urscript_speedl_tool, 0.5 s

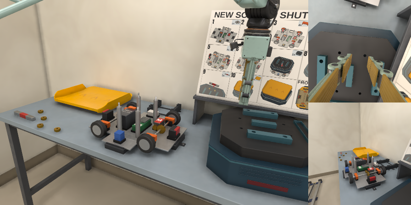R 374 267 820, -1 100 1, 33 0 94, 47. Base. Camera 510, 1 34 94, 100 -3 0

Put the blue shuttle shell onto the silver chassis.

speedl(in_tool([-0.157, -0.047, 0.069, 0.01, -0.01, -0.04]), a=5)
rq_move(188)
set_base([0.000, 0.000, 0.000])
